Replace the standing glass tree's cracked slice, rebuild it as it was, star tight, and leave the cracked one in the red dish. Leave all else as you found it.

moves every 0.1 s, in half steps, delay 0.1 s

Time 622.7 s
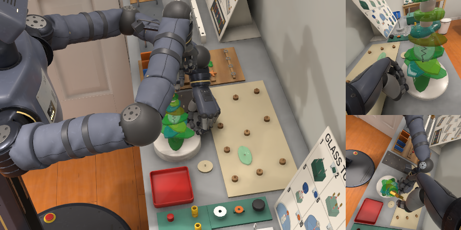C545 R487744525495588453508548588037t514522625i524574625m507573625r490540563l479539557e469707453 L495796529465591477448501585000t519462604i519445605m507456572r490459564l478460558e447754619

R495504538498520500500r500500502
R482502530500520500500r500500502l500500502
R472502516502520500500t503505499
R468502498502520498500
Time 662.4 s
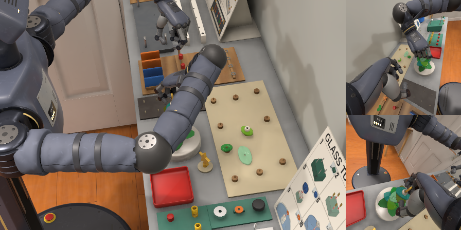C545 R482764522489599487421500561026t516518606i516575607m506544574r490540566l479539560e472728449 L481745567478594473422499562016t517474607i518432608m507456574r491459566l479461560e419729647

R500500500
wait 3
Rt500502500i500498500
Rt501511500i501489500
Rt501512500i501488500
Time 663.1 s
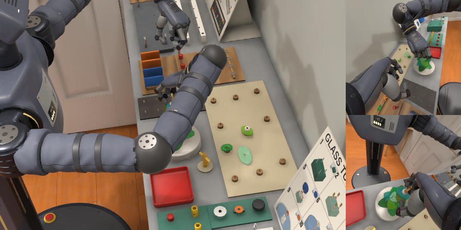C545 R482764522489599487421500561025t516519606i516574607m506544574r490540566l479539560e472728449 L481745567478594473422499562016t517474607i518432608m507456574r491459566l479461560e419730647

Ri501490500
R500500500t500499500i500499499
Rt500498498i501496497m500500498r500500498l500500499
Rt500502497i501493496m500500497r500500497l501500497
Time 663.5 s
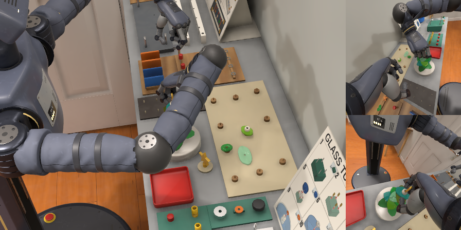C545 R483764522489599487421500561016t516525607i517568609m506544574r490540566l479539560e472728449 L481745567478594473422499562016t517474607i518432608m507456574r491459566l479461560e419729647

Rt500506497i501492496m500500497
Rt501507498i502491497m500500497r500500497
Rt501508498i502490497m500500497r500500497l501500497
Rm500500497
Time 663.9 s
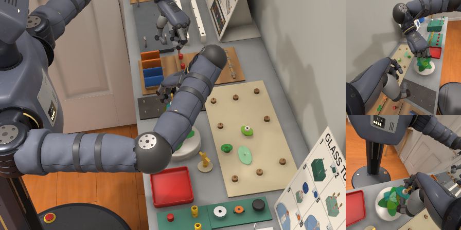C545 R483764522489599487421500561015t516525606i517566607m506544571r490540563l479539557e472728449 L481745567478594473422499562016t517474607i518432608m507456574r491459566l479461560e419730647

Rm500500497r500500497
Rm500500497r500500497l500500498
hold
R500496500m500500497r500501497l500501498
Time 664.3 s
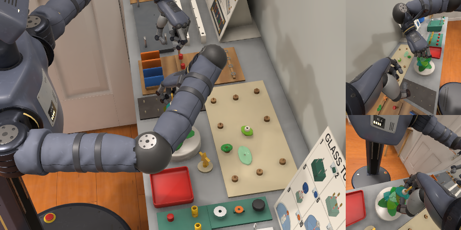C545 R483764522489599487421500561015t517526606i518567608m506544567r491540559l479539554e472728449 L481745567478594473422499562016t517474607i518432608m507456574r491459566l479461560e419729647

R500490500
R500484500500498500500
R498478500i501489496m500501498r499501499l500501499
R498466500
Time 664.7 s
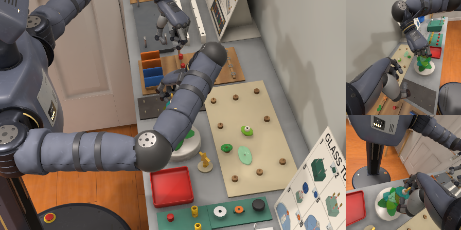C545 R483762522489599486420500560015t517526607i518567608m506544564r491541557l479540552e472727450 L481745567478594473422499562016t517474607i518432608m507456574r491459566l479461560e419730647

R500454500
R500446500r500502499l500501499e497466506
R500442500
R510452503498506500500
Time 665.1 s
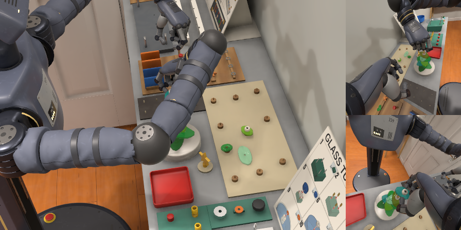C545 R483751522490599486420500560015t517526607i517566608m506545563r490543556l478541551e472722451 L481745567478594473422499562016t517474607i518432608m507456574r491459566l479461560e419730647

R525468509500516500500
R550496521500530500500
R575522530500544500500
R588556538500552500500e504518529
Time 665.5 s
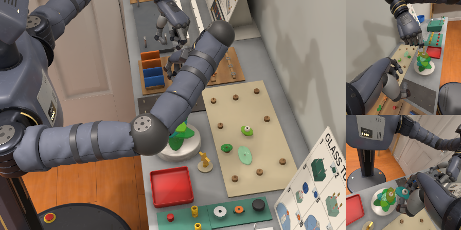C545 R490747526487598488431500573015t517526607i517566608m506545563r490543556l478542550e472718454 L481745567478594474422499562016t517474607i518432608m507456574r491459566l479461560e419730647

R591582541500552500500e505530537
R584604536500552498500e505542525
R571618528500554498500
R552624519500550498500
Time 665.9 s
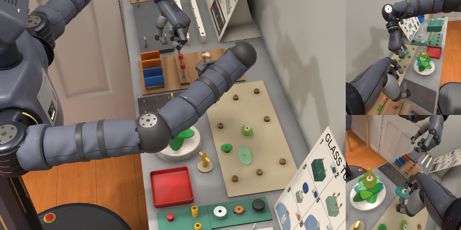C545 R509766534483598494465500594015t517526607i517566608m506545563r490543556l478542550e473725461 L481745567478594473422499562016t517474607i518432608m507456574r491459566l479461560e419729647

R535626513500542498500
R521608507500530498500
R510584503500516498500e495538491
R502554502500508498500
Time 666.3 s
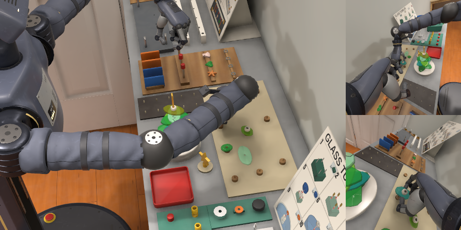C545 R516788537482598498490500600015t517526607i517566608m506545563r490543556l478542550e473738461 L481745567478594474422499562016t517474607i518432608m507456574r491459566l479461560e419729647

R498530500
R498516498500500498500
R500508500
hold
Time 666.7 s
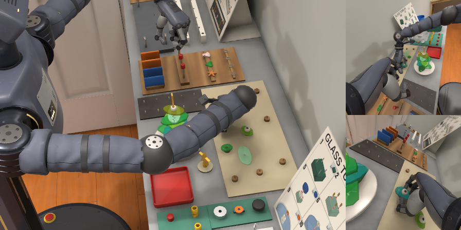C545 R516797537483598499494500600015t517526607i517566608m506545563r490543556l478542550e472742460 L481745567478594473422499562016t517474607i518432608m507456574r491459566l479461560e419729647

hold
hold
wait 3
R500504498
R500506498
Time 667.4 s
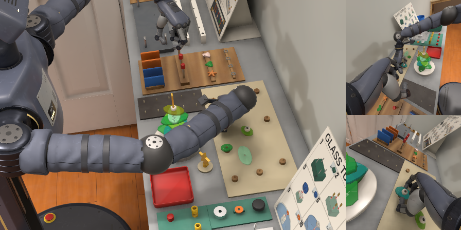C545 R516797537483598499494500600015t517526607i517566608m506545563r490543556l478542550e472742460 L481745567478594473422499562016t517474607i518432608m507456574r491459566l479461560e419729647

R500508500
R500508500
R500508500
R500506500
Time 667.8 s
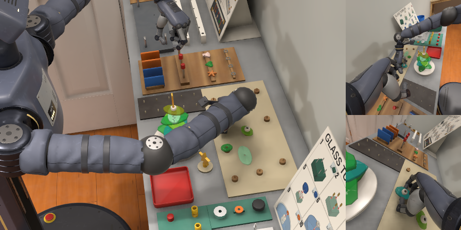C545 R516798537483598499494500600015t517526607i517566608m506545563r490543556l478542550e472743460 L481745567478594473422499562016t517474607i518432608m507456574r491459566l479461560e419729647

R498506500
R500506500
hold
hold
